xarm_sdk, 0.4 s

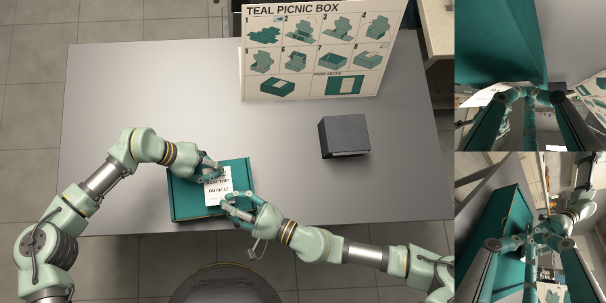R 460 -40 120, 49 83 -26, 67 -17 72, 14, tips 0 -15 146, 13 7 146, -13 7 147. L 556 -16 92, -14 -71 -69, 92 16 -36, 0, tips 0 0 144, 3 -9 148, -8 -6 148. Base. Camera 362 -37 1016, 25 -1 -97, -6 -100 0
right.set_servo_cartesian([460.3, -40.0, 120.5, 109.8, -40.0, 136.5])
right.set_gripper_position(81)
right.move_thumb(0.0, -14.5, 146.1)
right.move_index(13.2, 7.3, 146.3)
right.move_middle(-12.8, 7.5, 146.6)
left.set_servo_cartesian([556.1, -15.9, 92.5, -152.5, 39.3, 118.1])
left.set_gripper_position(0)
left.move_thumb(0.0, 0.3, 144.5)
left.move_index(3.0, -9.3, 147.6)
left.move_middle(-8.1, -6.1, 147.7)
base.move(0.0, 0.0, 0.0)

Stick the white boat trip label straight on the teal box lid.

right.set_servo_cartesian([457.7, -40.7, 126.0, 109.9, -40.1, 136.5])
right.set_gripper_position(177)
right.move_thumb(0.0, -23.3, 146.6)
right.move_index(19.2, 11.3, 146.3)
right.move_middle(-20.3, 11.1, 146.6)
left.set_servo_cartesian([557.0, -14.5, 85.2, -152.8, 38.8, 118.0])
left.set_gripper_position(107)
left.move_thumb(0.0, -13.0, 136.2)
left.move_index(-18.1, 10.6, 129.6)
left.move_middle(16.0, 8.9, 129.7)
base.move(0.2, -0.1, 0.0)
